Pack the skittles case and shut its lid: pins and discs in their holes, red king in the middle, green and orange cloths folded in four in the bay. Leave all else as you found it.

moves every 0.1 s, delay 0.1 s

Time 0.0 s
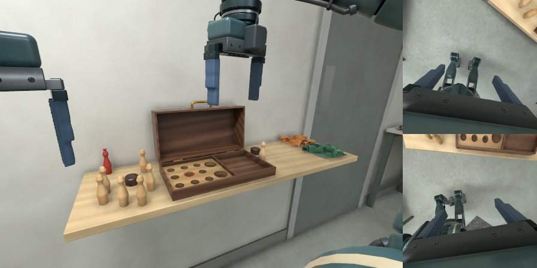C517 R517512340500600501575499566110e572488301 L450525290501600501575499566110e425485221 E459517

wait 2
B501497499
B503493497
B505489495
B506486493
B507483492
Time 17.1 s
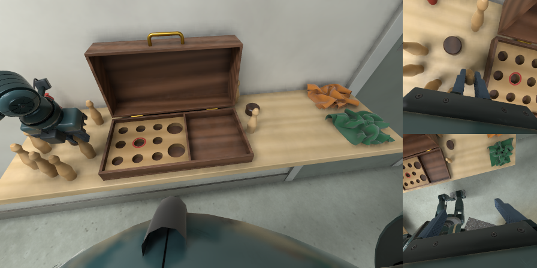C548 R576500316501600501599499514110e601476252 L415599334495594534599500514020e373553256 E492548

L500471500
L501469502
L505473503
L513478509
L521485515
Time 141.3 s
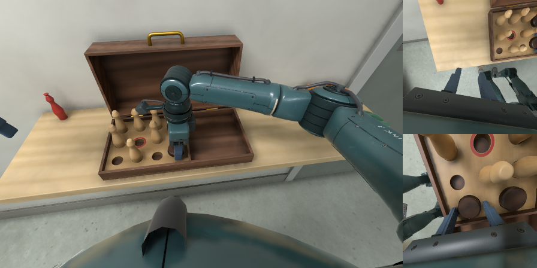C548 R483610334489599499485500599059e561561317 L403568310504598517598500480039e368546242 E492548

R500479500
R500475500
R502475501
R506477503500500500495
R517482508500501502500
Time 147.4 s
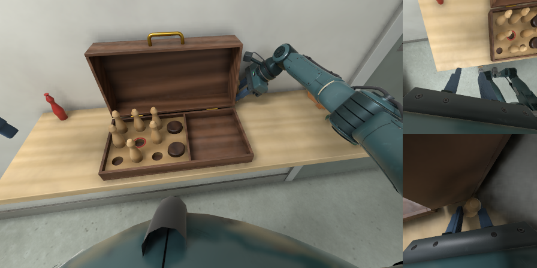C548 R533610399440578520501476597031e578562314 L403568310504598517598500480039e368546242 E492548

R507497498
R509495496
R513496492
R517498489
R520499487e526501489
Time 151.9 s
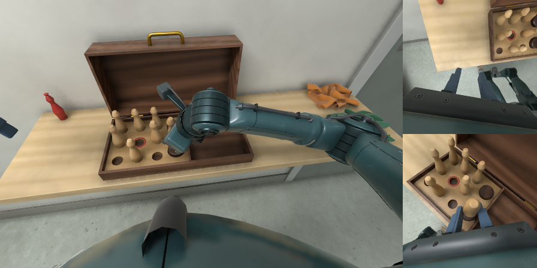C548 R478595333457577547550477584031e573574311 L403568310504598517598500480039e368546242 E492548

R468503486
R479507491
R491511496
R498512499
R500509500
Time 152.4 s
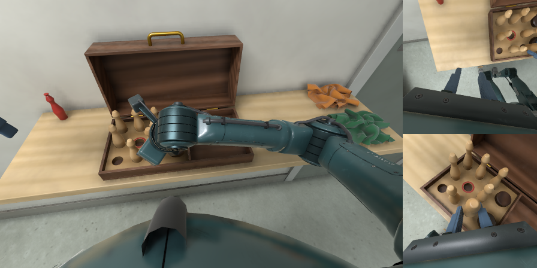C548 R468599329457577547550476583031e563577311 L403568310504598517598500480039e368546242 E492548

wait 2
R500500500
hold
R500501500
R500504501
R500508501
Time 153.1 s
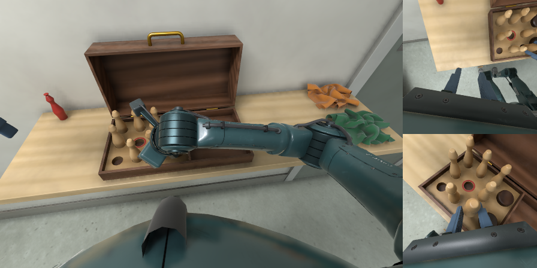C548 R468601329457577547550476583031e564578310 L403568310504598517598500480039e368546242 E492548

R500509501
R500508501
R500507500
R500507500
R500508500e501500500
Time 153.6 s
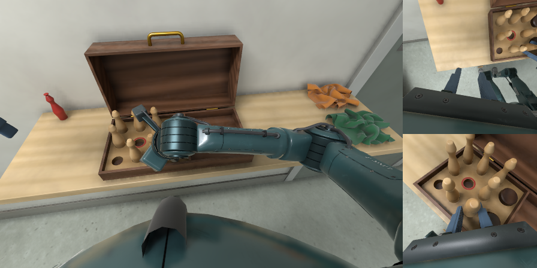C548 R468606329457577547550476583031e564580309 L403568310504598517598500480039e368546242 E492548

R500507500
R500504500
hold
hold
hold
R500500500500500500511
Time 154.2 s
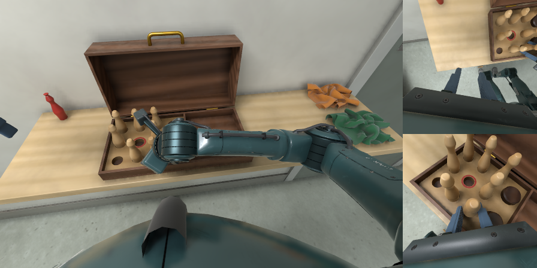C548 R468608329457577547550476583031e565580309 L403568310504598517598500480039e368546242 E492548

hold
hold
hold
hold
hold
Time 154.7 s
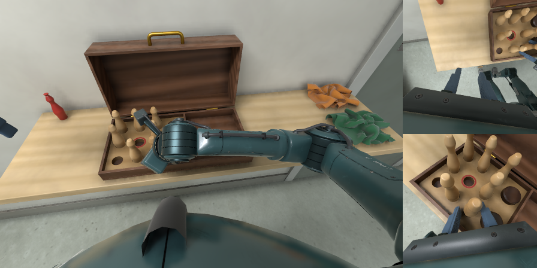C548 R468608329457577547550476583042e565580309 L403568310504598517598500480039e368546242 E492548

hold
hold
hold
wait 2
R502496498
R504491496
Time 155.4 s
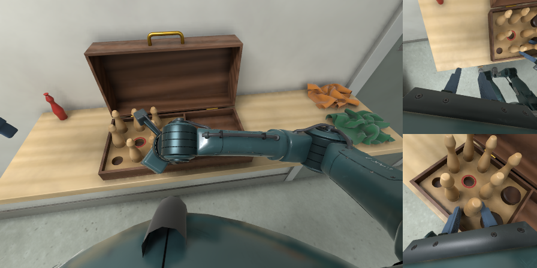C548 R468608329457577547550476583042e565580309 L403568310504598517598500480039e368546242 E492548

R506486493
R508482491
R509480491
R509481491
R510482492
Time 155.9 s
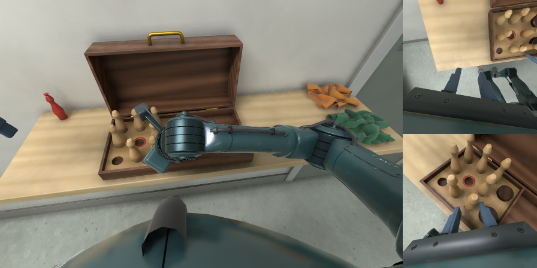C548 R472599325457577547550476583042e567577310 L403568310504598517598500480039e368546242 E492548

R513482491499500499500
R523480491497498496500
R533479491494497494500
R540479491493496493500
R542480491492496492500
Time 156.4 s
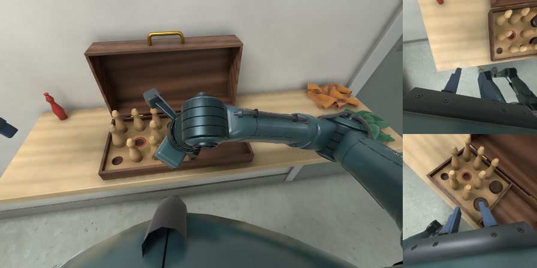C548 R484589320460582542546478586042e575571312 L403568310504598517598500480039e368546242 E492548

R544481490492495492500
R544483489492495492500e531479496
R545485488492495491500e535473495
R545487487492496491500e536471492
R545490485492496492500e538476486
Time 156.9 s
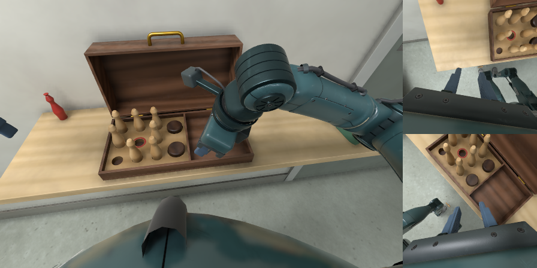C548 R507579314470591527535484592042e592559309 L403568310504598517598500480039e368546242 E492548

R546492483492495491500e540474482
R546493482491495491500e537476479
R546492482491495491500
R546492482491495492500
R545492483492495492500
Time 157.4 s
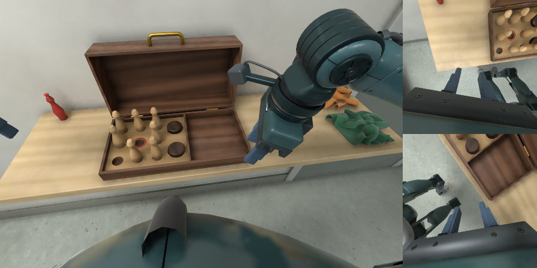C548 R531575305483598511525493596042e611549297 L403568310504598517598500479039e368546242 E492548

R537494486493496493500
R526496490495497495500
R514498495497499497500
R505499498
hold
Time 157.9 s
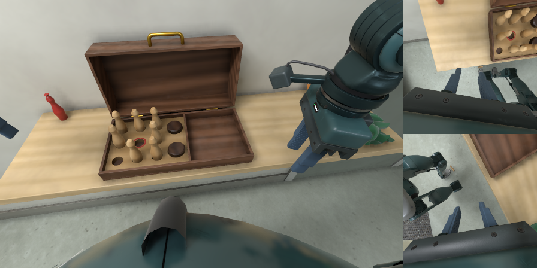C548 R545573299491600502520500598042e619546290 L403568310504598517598500480039e368546242 E492548

hold
hold
B498499495
B494497485
B489495473
B484492462
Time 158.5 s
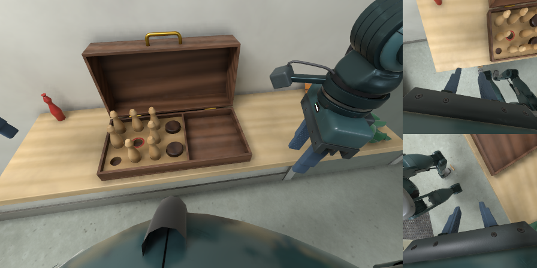C548 R545573299491600502520500598042e620546287 L403568310504598517598500479039e369546243 E492548

B480491453
B477489444
B474488436
B471487430
B469487425
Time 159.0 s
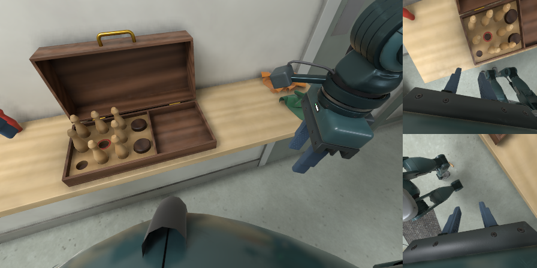C548 R545573299491600502520500598042e621546285 L403568310504598517598500480039e370546244 E492548

B467486421
B466485418
B466485418
B467486420
B468486423
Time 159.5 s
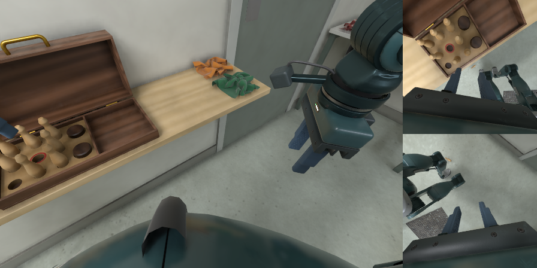C548 R545573299491600502520500598042e621546285 L403568310504598517598500480039e369546245 E492548

B469487426
B471488431
B475489439
B479490447
B482491456
